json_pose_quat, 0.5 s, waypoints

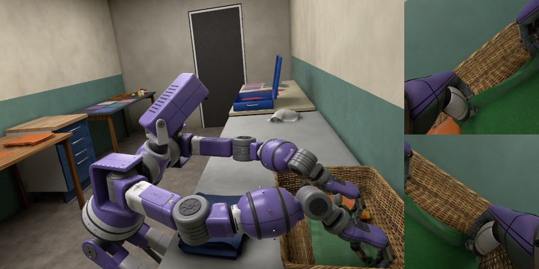R 798 -202 59, 17 3 -99, 98 9 17, 3, tips 17 42 123, 22 61 125, 4 59 125, -12 55 122. L 771 -9 61, 18 3 -98, -98 -3 -18, 1, tips 16 -43 123, 22 -59 125, 4 -58 125, -12 -53 121. Base. Camera 667 -876 608, -36 89 -28, 93 34 -12
{"right": {"position": [0.798, -0.202, 0.059], "rotation": [0.050, 0.671, 0.736, 0.068], "gripper": 0.003, "thumb": [0.017, 0.042, 0.123], "index": [0.022, 0.061, 0.125], "middle": [0.004, 0.059, 0.125], "ring": [-0.012, 0.055, 0.122]}, "left": {"position": [0.771, -0.009, 0.061], "rotation": [0.071, -0.714, 0.694, -0.054], "gripper": 0.001, "thumb": [0.016, -0.043, 0.123], "index": [0.022, -0.059, 0.125], "middle": [0.004, -0.058, 0.125], "ring": [-0.012, -0.053, 0.121]}, "base": [0.000, 0.000, 0.000]}

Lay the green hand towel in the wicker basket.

{"right": {"position": [0.801, -0.203, 0.055], "rotation": [0.051, 0.673, 0.735, 0.068], "gripper": 0.000, "thumb": [0.017, 0.057, 0.116], "index": [0.021, 0.049, 0.121], "middle": [0.004, 0.054, 0.123]}, "left": {"position": [0.774, -0.008, 0.057], "rotation": [0.071, -0.712, 0.697, -0.055], "gripper": 0.000, "thumb": [0.017, -0.059, 0.116], "index": [0.021, -0.047, 0.121], "middle": [0.004, -0.054, 0.123]}}
